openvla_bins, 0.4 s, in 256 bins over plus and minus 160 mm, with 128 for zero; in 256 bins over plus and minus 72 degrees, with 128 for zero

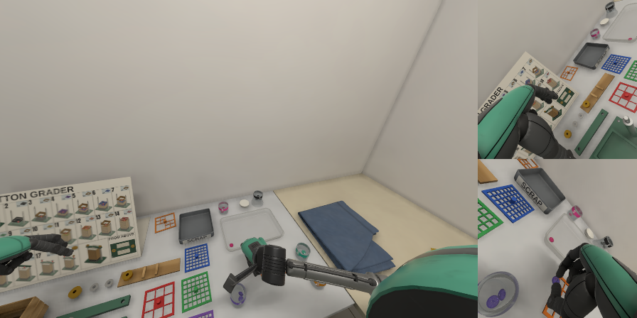R 42 354 533, 10 85 52, -40 -45 80, 3, tips 18 34 106, 18 58 108, 6 44 67, -10 41 60, -21 41 54. L -403 238 310, -2 87 49, -11 49 -87, 96, tips 15 12 123, 24 -105 124, 6 -106 125, -10 -40 66, -22 -39 60. Base. Camera 616, 2 -87 -48

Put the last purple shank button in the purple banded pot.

99 150 85 128 128 128 1 128 128 128 128 128 128 128 128 128 128 128 128 128 128 128 128 128 128 128 128 128 255 128 128 128 128 128 128 128 128 128 128 128 128 128 128 128 128 128 128
